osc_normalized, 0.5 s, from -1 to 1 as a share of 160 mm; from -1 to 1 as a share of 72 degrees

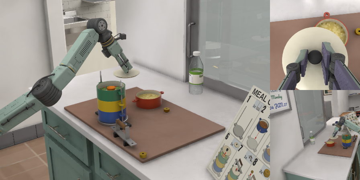R 866 194 1240, 48 22 -85, 41 -91 -1, 23. Base. Camera 782 -1631 1819, 6 93 -36, 100 -8 -3

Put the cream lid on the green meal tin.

[-0.218, -0.658, 0.167, 0.000, 0.000, 0.000, 1.00, 0.000, 0.000, 0.000]
